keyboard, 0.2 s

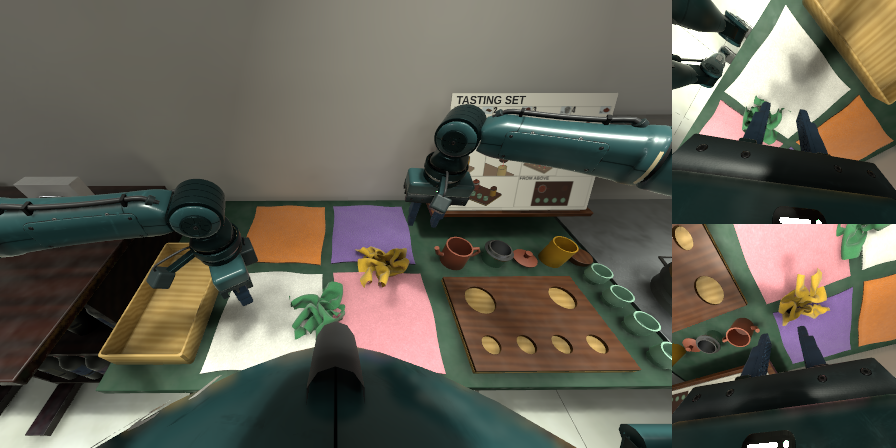R 188 379 380, 0 100 9, -100 -1 10, 38. L -179 427 241, 0 100 0, -49 0 87, 38. Base. Head 0 46. Camera 613, 0 72 70, 100 0 0

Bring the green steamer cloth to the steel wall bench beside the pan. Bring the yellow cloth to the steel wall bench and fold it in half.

R> a9 f9 w4 i1 e7 j1 L> d7 f8 s1 q3
